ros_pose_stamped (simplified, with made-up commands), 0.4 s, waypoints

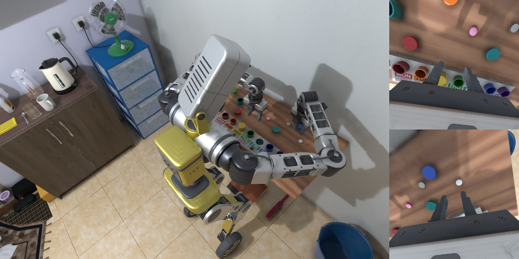R 485 -166 87, 0 0 -100, -24 -97 0, 33. L 408 48 80, 0 -1 -100, 10 -100 1, 50. Base. Camera -236 -494 1047, 29 56 -78, 78 -61 -15
right_pose: {position: {x: 0.4849, y: -0.1656, z: 0.0870}, orientation: {x: 0.993, y: -0.122, z: -0.001, w: 0.002}}
right_gripper: {position: 0.0325}
left_pose: {position: {x: 0.4078, y: 0.0480, z: 0.0798}, orientation: {x: 0.999, y: 0.050, z: 0.000, w: 0.004}}
left_gripper: {position: 0.0502}
base: {forward: 0.0000, left: 0.0000, turn_left: 0.000}

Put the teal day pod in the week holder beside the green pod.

right_pose: {position: {x: 0.5367, y: -0.0780, z: 0.0588}, orientation: {x: 0.987, y: -0.159, z: 0.003, w: -0.001}}
left_pose: {position: {x: 0.4608, y: 0.1819, z: 0.0784}, orientation: {x: 0.999, y: 0.044, z: 0.001, w: 0.000}}
